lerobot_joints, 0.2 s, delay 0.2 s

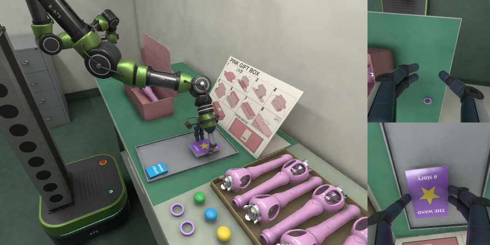R joints 26 25 54 -40 -67 -100, 548 -516 39, 0 1 -100, 6 100 1, 72, tips 0 -44 145, 12 45 146, -12 45 146. L joints 14 -8 115 -34 -97 -111, 397 350 154, 0 -8 -100, -1 100 -8, 39, tips 0 29 146, 12 -28 147, -12 -28 147. Torso joints 689. Base. Camera 175 -1077 628, 36 73 -58, 90 -44 0
{"right_j1.pos": 25.6, "right_j2.pos": 24.9, "right_j3.pos": 54.1, "right_j4.pos": -39.8, "right_j5.pos": -67.3, "right_j6.pos": -100.3, "right_grip.pos": 57, "right_thumb_x.pos": 0.0, "right_thumb_y.pos": -43.8, "right_thumb_z.pos": 145.5, "right_index_x.pos": 11.5, "right_index_y.pos": 45.1, "right_index_z.pos": 146.3, "right_middle_x.pos": -11.5, "right_middle_y.pos": 45.4, "right_middle_z.pos": 146.4, "left_j1.pos": 13.8, "left_j2.pos": -7.6, "left_j3.pos": 115.4, "left_j4.pos": -34.5, "left_j5.pos": -97.3, "left_j6.pos": -110.8, "left_grip.pos": 31, "left_thumb_x.pos": 0.0, "left_thumb_y.pos": 28.6, "left_thumb_z.pos": 145.7, "left_index_x.pos": 11.5, "left_index_y.pos": -27.8, "left_index_z.pos": 147.1, "left_middle_x.pos": -11.5, "left_middle_y.pos": -27.6, "left_middle_z.pos": 147.0, "t1.pos": 688.7, "forward.pos": 0.0, "left.pos": 0.0, "turn_left.pos": 0.0}

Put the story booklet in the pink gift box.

{"right_j1.pos": 23.5, "right_j2.pos": 16.4, "right_j3.pos": 81.9, "right_j4.pos": -36.2, "right_j5.pos": -81.6, "right_j6.pos": -111.1, "right_grip.pos": 45, "right_thumb_x.pos": 0.0, "right_thumb_y.pos": -40.4, "right_thumb_z.pos": 145.4, "right_index_x.pos": 11.5, "right_index_y.pos": 42.1, "right_index_z.pos": 146.3, "right_middle_x.pos": -11.5, "right_middle_y.pos": 42.4, "right_middle_z.pos": 146.4, "left_j1.pos": 13.9, "left_j2.pos": -7.6, "left_j3.pos": 115.4, "left_j4.pos": -34.4, "left_j5.pos": -97.3, "left_j6.pos": -110.8, "left_grip.pos": 31, "left_thumb_x.pos": 0.0, "left_thumb_y.pos": 28.8, "left_thumb_z.pos": 145.7, "left_index_x.pos": 11.5, "left_index_y.pos": -27.6, "left_index_z.pos": 147.1, "left_middle_x.pos": -11.5, "left_middle_y.pos": -27.5, "left_middle_z.pos": 147.0, "t1.pos": 688.8, "forward.pos": 0.0, "left.pos": 0.0, "turn_left.pos": 0.0}
